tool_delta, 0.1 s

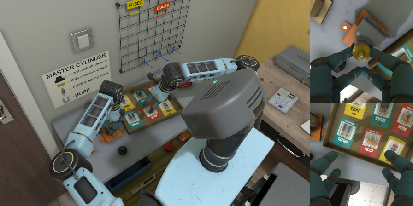R 63 776 657, -22 96 20, 66 0 75, 78, tips 18 -47 131, 19 47 131, -19 47 131, -19 -47 131. L -110 846 572, 0 100 0, 26 0 97, 21, tips 18 19 130, 19 -19 131, -19 -5 126, -19 5 126. Base. Camera 933, 6 76 64, 100 -8 0

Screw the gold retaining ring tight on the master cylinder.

R500500500500500500499t500500500i500500500m500500500r500500500 L501495499500500530485t500472485i500542471m500527479r500473479 B500500500
